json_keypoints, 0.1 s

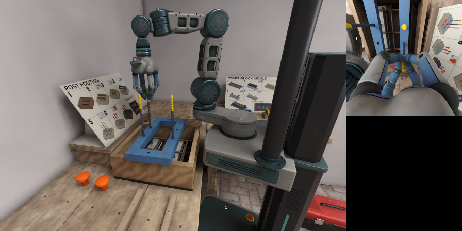R 429 147 301, 0 0 -100, 88 -48 0, 6, tips 0 -14 157, 12 0 158, 0 11 157, -12 0 158. Base. Camera 3 673 470, 46 -81 -37, -87 -48 -3
{"arm": {"points": [429.0, 147.0, 420.9, 417.4, 152.9, 300.9, 439.9, 140.5, 300.8], "thumb": [0.0, -14.0, 157.2], "index": [11.9, 0.0, 157.6], "middle": [0.0, 10.7, 157.2], "ring": [-11.7, 0.0, 157.7]}, "base": [0.0, 0.0, 0.000]}

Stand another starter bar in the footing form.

{"arm": {"points": [429.1, 146.8, 414.7, 420.1, 151.6, 294.8, 437.6, 141.9, 294.7], "thumb": [0.0, -7.4, 154.0], "index": [1.4, -3.0, 151.6], "middle": [1.0, 5.6, 154.7], "ring": [-1.4, -3.5, 152.1]}, "base": [0.1, 0.0, 0.000]}
